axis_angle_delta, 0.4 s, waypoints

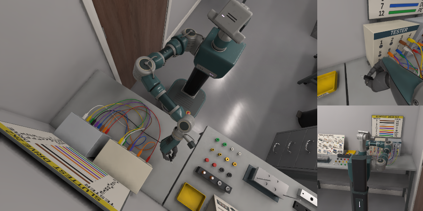R 649 102 126, 35 48 -80, 77 -64 -4, 0, tips 16 36 124, 16 58 125, 7 45 63, -10 41 57, -22 41 52. Base. Camera 704 -1 1003, -28 -11 -95, -55 84 6

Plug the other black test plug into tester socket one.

position: 0.0 -4.6 4.8; rotation: 0.01 0.05 -1.00 24.9; thumb: 0.3 2.7 -1.2; index: 0.5 -2.6 -1.2; middle: 0.0 0.1 -0.1; ring: -0.1 0.1 -0.1; little: 0.0 0.1 0.0
base: 0.0 0.0 0.0
